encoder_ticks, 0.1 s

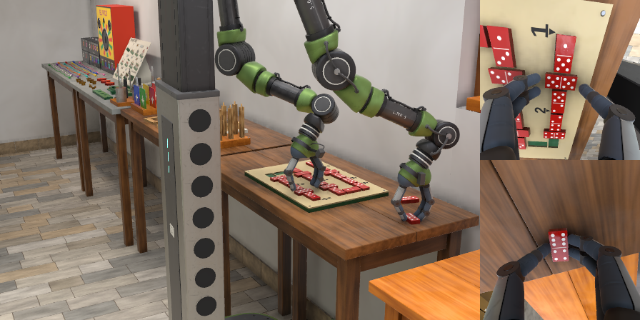R joints 20 14 51 -8 -104 -11, 406 -356 818, -1 0 -100, 99 -15 -1, 24, tips 0 -22 146, 12 19 147, -12 19 147. L joints -54 0 74 34 -95 57, 220 -75 846, 0 0 -100, -99 -11 0, 59, tips 0 38 146, 12 -38 147, -12 -38 147. Torso joints 834. Base. Camera -584 -1649 1452, 34 90 -29, 93 -36 -2
2276,2206,2628,1960,861,1928,24,0,-22,146,12,19,147,-12,19,147,1434,2045,2891,2437,964,2692,59,0,38,146,12,-38,147,-12,-38,147,834,0,0,2048

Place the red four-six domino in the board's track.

2271,2157,2737,1962,828,1929,8,0,-12,143,12,14,145,-12,14,145,1460,1975,3049,2429,877,2708,60,0,39,146,12,-39,147,-12,-39,147,834,0,0,2048
